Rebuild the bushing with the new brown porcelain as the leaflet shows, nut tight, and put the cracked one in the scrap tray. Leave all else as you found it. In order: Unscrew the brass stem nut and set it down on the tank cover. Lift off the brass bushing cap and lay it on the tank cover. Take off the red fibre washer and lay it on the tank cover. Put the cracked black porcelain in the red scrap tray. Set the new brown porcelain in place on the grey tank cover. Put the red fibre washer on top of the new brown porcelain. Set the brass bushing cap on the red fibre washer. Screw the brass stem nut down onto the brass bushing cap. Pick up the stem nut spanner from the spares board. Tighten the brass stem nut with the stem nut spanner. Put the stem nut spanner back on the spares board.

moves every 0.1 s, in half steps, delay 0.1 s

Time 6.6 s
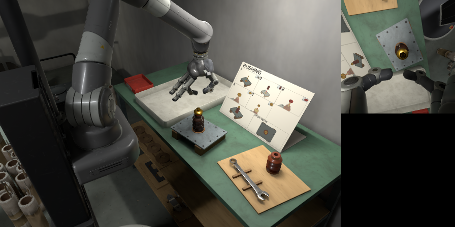C535 R525659512500600500403500477022t500476657i530625657m500521660r470625657e452535477

R494516490500502500500e492506507
R488532481e484516519
R487544477499504498500e477526528
R487548477e475534534
R491548482500502500500e482540535
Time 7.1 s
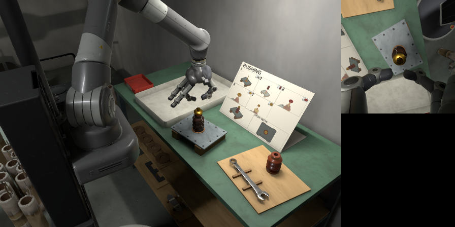C535 R523665509500600500402500479022t500476657i530625657m500521660r470625657e449538480

R497542493e487540533
R501536497e493534526
R501526497e497526519
R499512498
hold
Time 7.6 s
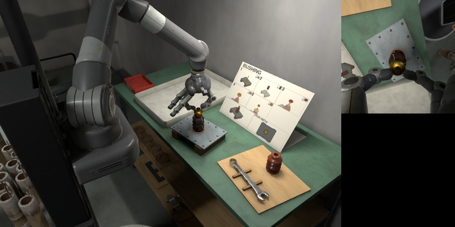C535 R522676506500600500402500480022t500476657i530625657m500521660r470625657e445548488

R500500500
hold
Rt500504500m500496500
Rt500505500m500495500
hold
Rt500504500m500495500
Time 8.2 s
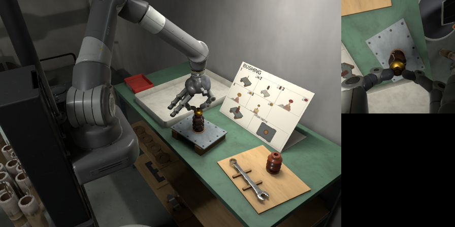C535 R522677506500600500402500480015t500479657i530625657m500518660r470625657e445548488

Rt500498500m500495500
Rm500495500
Rt500501499m500498498r500499501
Rt500503499i500497503m500497498r500495505
Ri500494505m500497498r500493506
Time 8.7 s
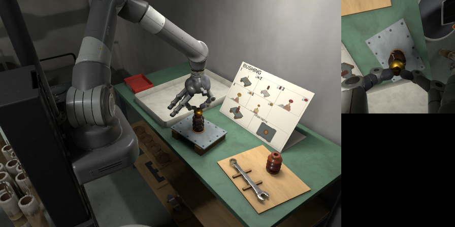C535 R522676506500600500402500480012t500479658i530625657m500514660r470624657e445548488

Rt500504499i500493506m500495498r500493506
R500500500500494500500i500493506r500493505
R500500500500456500500t500505498i500492506m500493497r500492506
R501500502500418500500i500493505m500492497r500492506
R501500502500402500500i500494504m500492496r500492505
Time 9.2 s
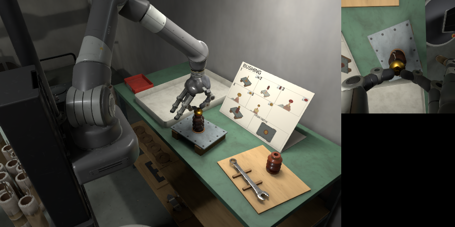C535 R522676506500600500406500466012t500480658i530615665m500515660r470614666e447546487

R501500502500398500500i500493505r500493504
R501500502500396500500i500492505r500495503
R501500502500396500500i500495503r500494503
R501500502501398502500r500494503
R501502502501398502500i500498501
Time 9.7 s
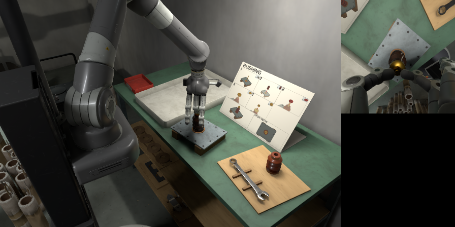C535 R522676506501600500485500401012t500480658i530604672m500515660r470602673e457538479

R499500503500398500500i500497502r500495502
R499500503500398500500i500497502m500492497r500495502
R499502503500398500500
R499502503500398500500i500500499r500497501
R499502503500398500500
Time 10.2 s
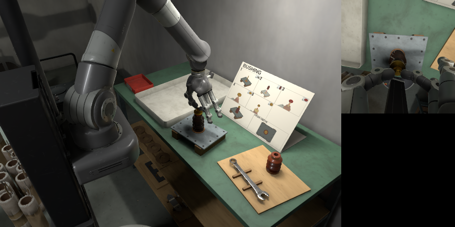C535 R523676506501600500575499434012t500480658i530601674m500515660r470596676e467534471

R499502503501398502500i500499500
R499502503499400503500t500505497i500495502
R499502503500400500500
R498502501500398500500
R498502501501398502500i500497501
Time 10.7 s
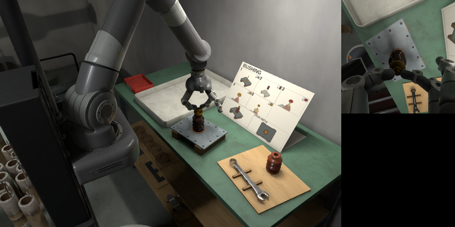C535 R523676507501600500596499526011t500480658i530597675m500515660r470594676e476532463

R498502501499398503500
R498502501500400500500
R496502501500400500500
R498502501500398500500
R498502501499398503500
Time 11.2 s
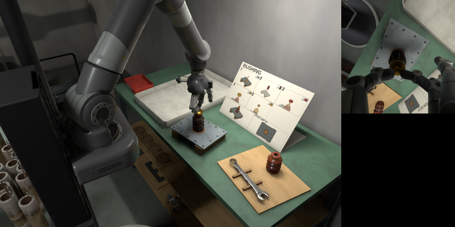C535 R523676507501600500530500595011t500480658i530594676m500515660r470594676e484531456

R498502501498400501500
R497502499500398500500
R497502499501398502500
R499502498501400502500
R499502498500400500500
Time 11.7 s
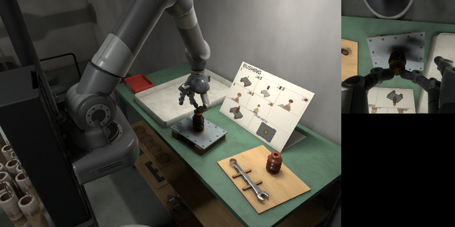C535 R522676507500600500437500578011t500480658i530594676m500514660r470594676e492533449

R500502500500398500500
R500502500500398500500
R500502500500398500500
R500502500500406500500
R501502502500444500500
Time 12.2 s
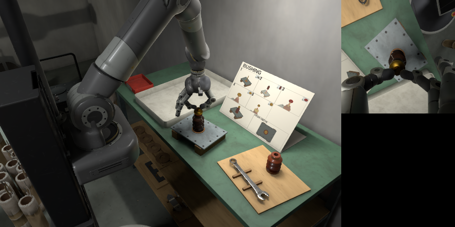C535 R522676507500600500400500490011t500480658i530594676m500514660r470594676e500535442

R501502502500482500500
hold
hold
R500500500500500500500
hold
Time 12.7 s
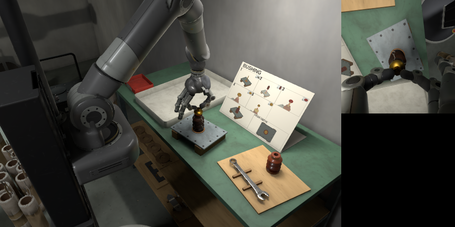C535 R522676506500600500404500473011t500480658i530594676m500514660r470594676e502536441

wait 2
Rt500505497m500494497
Rt500502499m500497499
Rt500499500m500501500
Rt500498500m500502500
Rt500496500m500504500
Rt500498500i500506498m500505500r500506498
Ri500517491r500515492
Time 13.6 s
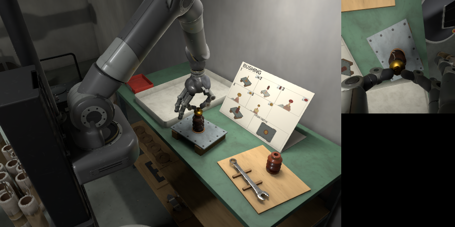C535 R522676507500600500404500473015t500478658i530594676m500516660r470594676e501536441

Rt500501500i500520489m500502500r500517491
R500500500500504500500i500516490r500516490
R501500502500538500500i500513490r500515490e484494515
R501500502500578500500i500506495r500512491
R499500503500600500500i500508493r500508493
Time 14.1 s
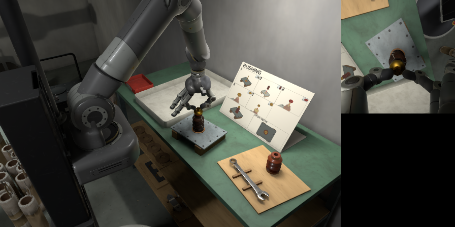C535 R522676507500600500401500486019t500478658i530617664m500520660r470616664e500535442

R501500502500606500500i500508493
R502500499500608500500i500505496r500502498
R500500500500608500500i500503497r500503497
R500500500500606500500r500503497
R500500500500606500500r500505496
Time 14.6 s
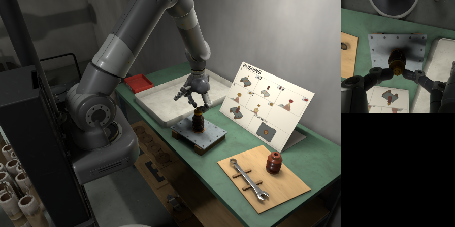C535 R522676507500600500436500577019t500478658i530624658m500520660r470621661e493533449

R500500500500608500500r500503497
R500500500500606500500
R502500499500606500500r500505496
R502500499500606500500r500505496
R502500499500606500500
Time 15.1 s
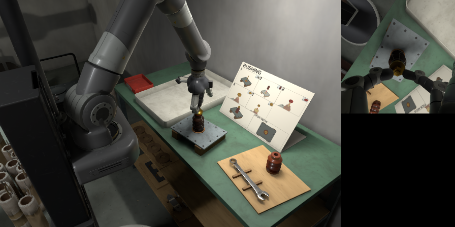C535 R523676507500600500544500590019t500478658i530625657m500520660r470621661e485531456

R500500500500608500500
R500500500500608500500
R501500497500606500500
R501500497500606500500
R499500498500606500500e462506534
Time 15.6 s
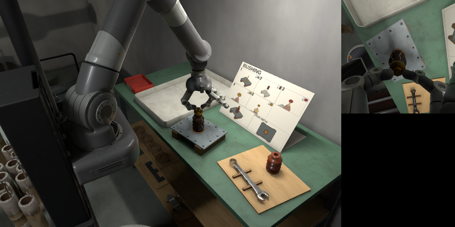C535 R523676507500600500600500507019t500478658i530625657m500520660r470624657e476532463

R497500499500606500500
R497500499499606498500
R499500498499606498500
R500500500500606500500
R500500500500606500500
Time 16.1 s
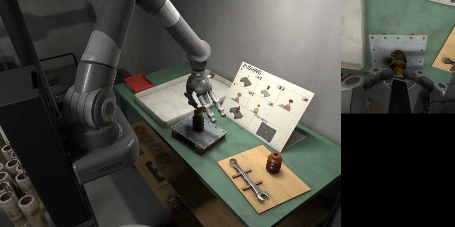C535 R523676507500600500556500417019t500478658i530625657m500520660r470625657e466534472

R500500500500606500500
R497500499500608500500
R497500499500608500500
R498500501499606498500
R500502500498606501500
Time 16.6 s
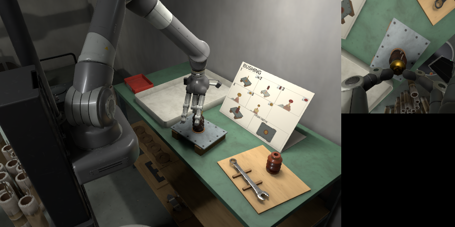C535 R522676506500600500456500410019t500478658i530625657m500520660r470625657e455539480

R500502500500606500500e453542540
R501500502499606498500
R498500501500574500500
R500500500500528500500
hold
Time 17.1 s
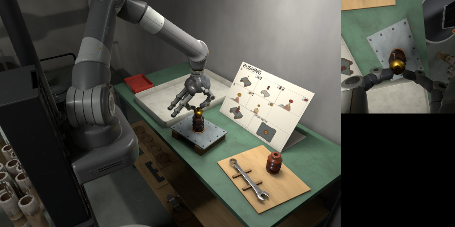C535 R522676507500600500403500475019t500478658i530625657m500520660r470625657e444549489

hold
Rt500502500m500498500
Rt500505500m500495500
Rm500495500
Rt500504500m500495500
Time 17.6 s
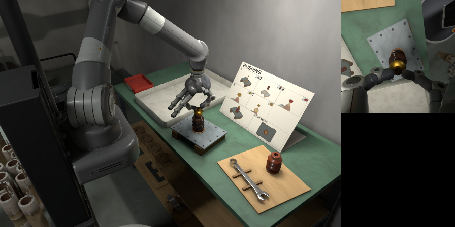C535 R522676507500600500403500474015t500480658i530625657m500518660r470625657e444549489

Rt500500499i500499501m500498499
Rt500502498i500496503m500495497r500498502
Ri500493506r500495504
R499500498500466500500t500503498i500493506r500494505
R501500497500422500500i500493506m500495498r500494505
R501500497500398500500t500504498i500492506r500493506
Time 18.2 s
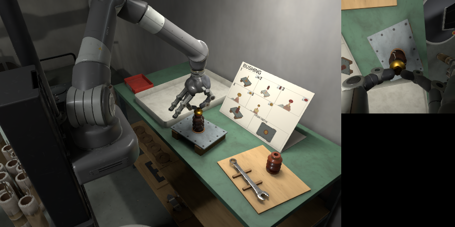C535 R522676507500600500407500464012t500480658i530619662m500515660r470620661e445548488

R501500497500392500500i500493505m500494498r500492506
R503500497500392500500t500505498i500493505m500494497r500495504
R504500499500394500500i500493505m500493497r500496502
R504500499500394500500i500493504r500496503
R502500499500392500500i500495503r500495503
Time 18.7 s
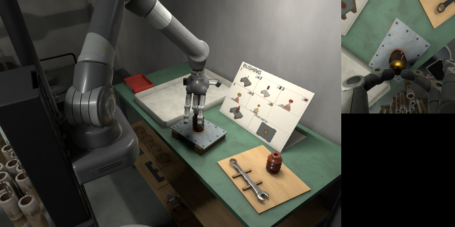C535 R522676506500600500482500402012t500481658i530609670m500515660r470612668e456539480

R503500501500392500500t500505497i500496502r500494504
R503500501500394500500i500495502r500497502
R503500501500394500500r500497502
R503500501501394502500i500495502
R503500501501394502500i500495502r500499500
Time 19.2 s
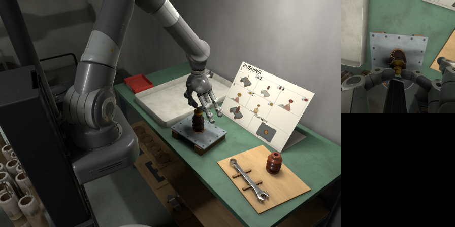C535 R523676506501600500576499436012t500481658i530600674m500515660r470606672e466533471

R501500502500392500500
R501500502500392500500r500499500
R501500502500394500500r500496502
R499500503500394500500
R499500503500392500500r500495502
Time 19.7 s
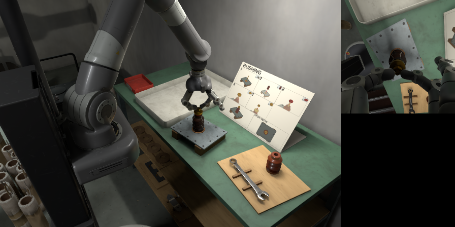C535 R523676507501600500594499534012t500481658i530595676m500515660r470603673e476531463

R499500503501392502500
R498502501499394503500r500496501
R498502501498394501500r500496501
R498500501500394500500
R498500501501394502500
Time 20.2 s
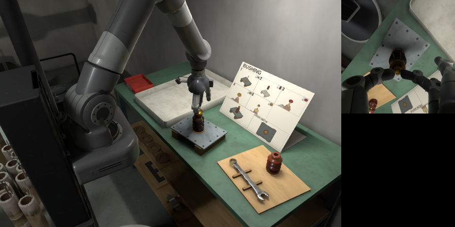C535 R523676507500600500517500598012t500480658i530595676m500515660r470595675e485531456

R497502499500392500500
R497502499500392500500
R497500499500394500500
R497500499500394500500
R499502498498392501500
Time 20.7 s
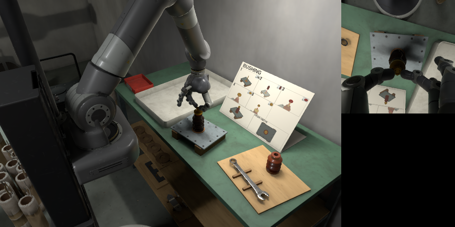C535 R522676507500600500431500572011t500480658i530595676m500515660r470594676e493532448

R499502498498394501500
R499502498500396500500
R499500498500426500500
R499502498500470500500
hold
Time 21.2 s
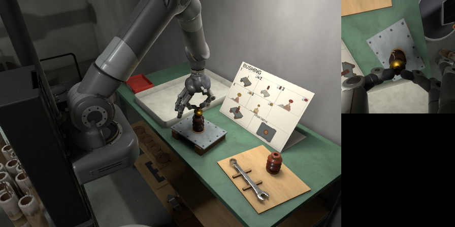C535 R522675507500600500402500480011t500480658i530595676m500515660r470594676e500535442

hold
Rt500504498m500495498
Rt500501500m500499500
Rt500499500m500501500
Rt500497500m500503500
Rt500497500
R500500500
Rt500499500i500510495m500502500r500510495
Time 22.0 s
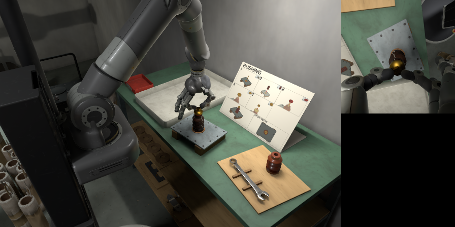C535 R522676506500600500403500474016t500478658i530595676m500517660r470594676e500535442

Ri500516491r500516492
R500498500500514500500t500501500i500517490r500521488
R500500500500556500500i500515490
R501500502500592500500i500512492r500512491e473490525
R501500502500606500500i500509493r500510493
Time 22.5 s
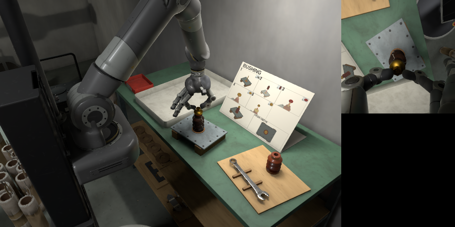C535 R522676507500600500400500493018t500478658i530613666m500519660r470614665e499535443

R501500502500608500500i500507495
R500500500500608500500
R500500500500608500500
R500500500500606500500
R502500499500606500500
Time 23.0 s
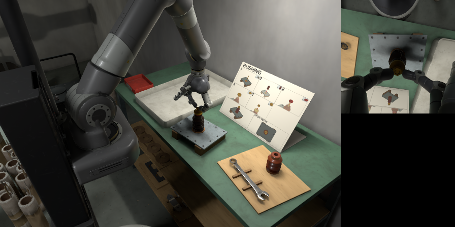C535 R522676507500600500444500583018t500478658i530624657m500519660r470624657e491532450

R502500499500608500500
R500500500500608500500
R500498500500606500500
R502498499500606500500r500501499
R502500499500606500500
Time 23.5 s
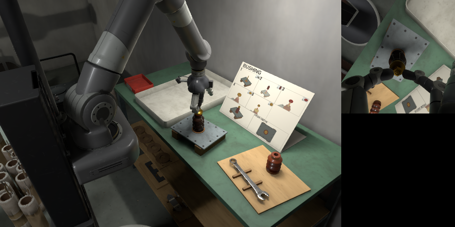C535 R523676507500600500544500590018t500478658i530624657m500519660r470624657e483531457

R499502498500606500500
R499500498499606498500
R499500498499606498500i500500499e461504532
R499500498500606500500
R500500500500606500500i500501499
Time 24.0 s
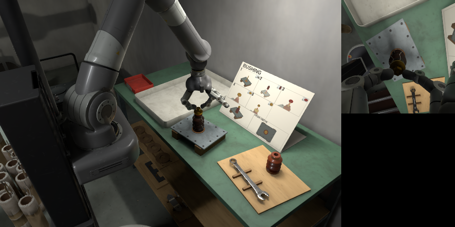C535 R523676507500600500600500507018t500478658i530624658m500519660r470625657e474532465

R502500499500608500500
R499500498500608500500
R497500499499606498500
R499500498499606498500
R499500498500606500500
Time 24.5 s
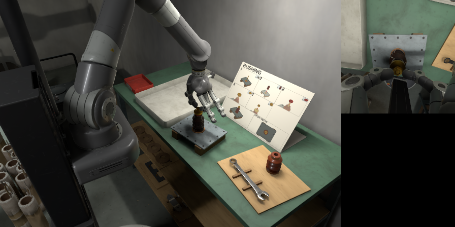C535 R523676506500600500556500417018t500478658i530625656m500519660r470625657e464534473

R498500501500606500500
R498500501500606500500
R498500501499606498500
R500502500499606498500
R500500500500606500500
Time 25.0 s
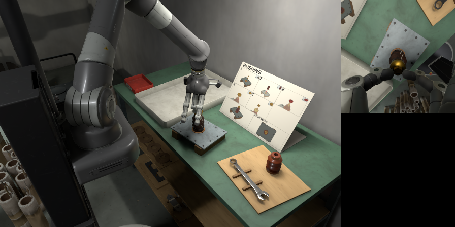C535 R522676506500600500456500410018t500478658i530625657m500519660r470625657e454540481

R500500500500606500500
R500500500500594500500
R498500501500552500500
R500500500
hold
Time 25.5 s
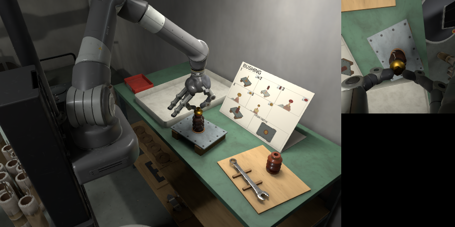C535 R522676507500600500403500474018t500478658i530625657m500519660r470625657e444548489

hold
Rt500505500m500495500
hold
Rt500505500m500495500
Rt500500499m500499500
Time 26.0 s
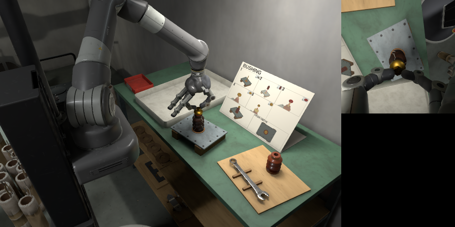C535 R522676507500600500403500474014t500480658i530625657m500517660r470625657e445548489

Rt500501498i500498502m500496498r500498502
Rt500502498i500493506m500495497r500493506
R500502500500486500500i500493506r500493506
R501502497500446500500t500504498i500492506m500495498r500492506
R501500497500408500500i500492506r500492506
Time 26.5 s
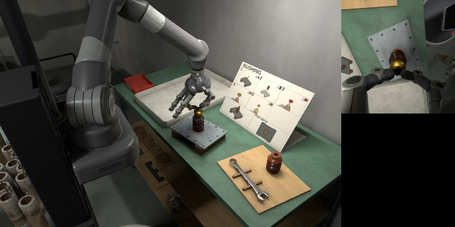C535 R522676507500600500405500470012t500480658i530620661m500515660r470620661e445548488

R501500497500394500500t500505498i500492506m500494497r500492506
R501500497500392500500i500492505m500493497r500492505
R502500499500392500500i500492505r500492505
R502502499500392500500i500492505r500492505
R502502499500392500500i500492505r500492505
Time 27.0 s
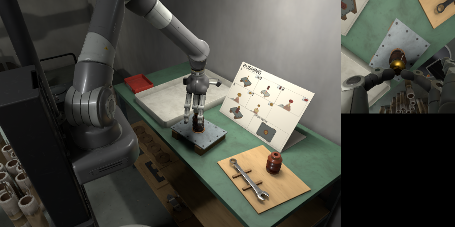C535 R522675506500600500482500402012t500481658i530607670m500515660r470607670e455539480

R502500499500394500500i500492504r500492504
R502502499500394500500
R502502499500394500500
R503502501498394501500i500497501r500496501
R503502501498392501500
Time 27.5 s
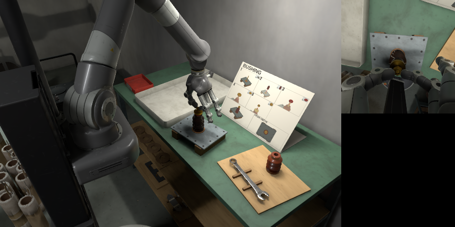C535 R523675506501600500576499435012t500481658i530597675m500515660r470597675e465533471

R503502501501392502500
R503502501501394502500
R501502502500394500500
R501502502500392500500
R500502500501392502500
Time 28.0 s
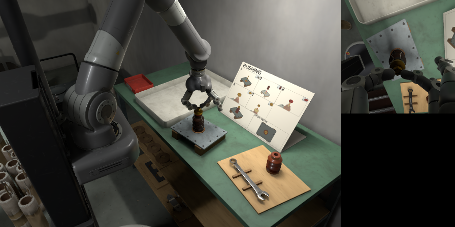C535 R523675507501600500597499524012t500481658i530595676m500515660r470594676e475531463

R500502500501394502500
R500502500500394500500
R500502500500394500500
R498502501500394500500
R498502501500392500500
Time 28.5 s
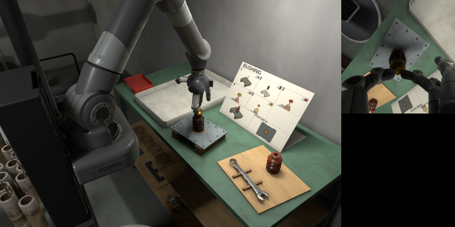C535 R523675507500600500518500598012t500481658i530595676m500515660r470594676e484531456

R500502500498392501500
R499502498498394501500
R499502498501394502500
R499502498501392502500e526508479
R499502498500394500500
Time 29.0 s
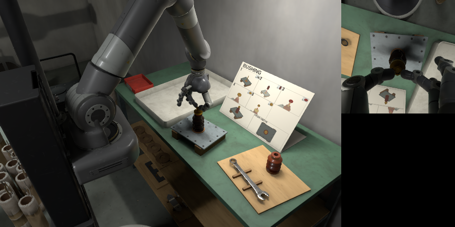C535 R522675507500600500424500564012t500481658i530595676m500516660r470594676e492532448

R499502498500394500500
R499502498498392501500
R499502498498406501500
R499502498500450500500
R499502498500486500500
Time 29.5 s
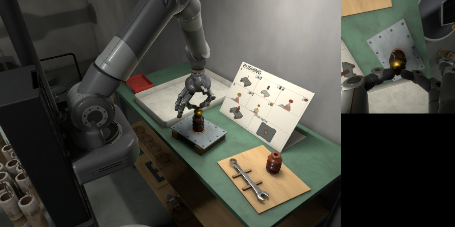C535 R522675507500600500403500476011t500481658i530595676m500516660r470594676e499535442

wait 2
Rt500503498m500495498
Rt500501500m500499500
Rt500499500m500501500
Rt500497500m500503500
hold
Rt500497500m500503500
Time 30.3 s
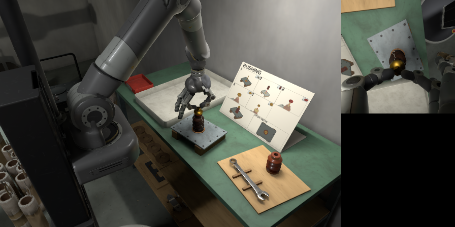C535 R522675506500600500404500474015t500479658i530595676m500517660r470594676e500535442

Rt500499500i500507497r500507497
Ri500518490r500515492
R501500502500514500500i500520488r500521488
R501500502500556500500i500518488r500516490
R500500500500594500500i500513491r500512492
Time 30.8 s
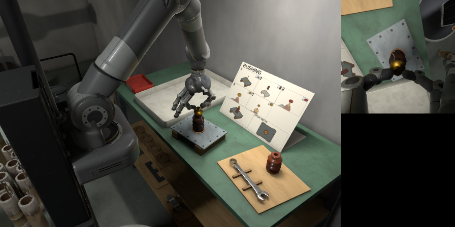C535 R522675507500600500401500484018t500478658i530613666m500519660r470611667e499535442

R498498501500606500500t500501500i500508493r500509493
R500498500500608500500i500504496r500508494
R503500501500608500500i500503497
R501500502500606500500
R500500500500606500500
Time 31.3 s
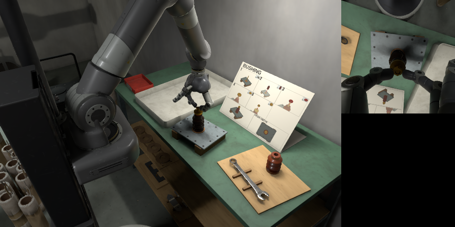C535 R522675507500600500436500577018t500478658i530620661m500519660r470625657e493532448

R500500500500608500500
R500500500500608500500i500505496
R502500499499606498500
R502500499500606500500i500502498
R500500500500606500500
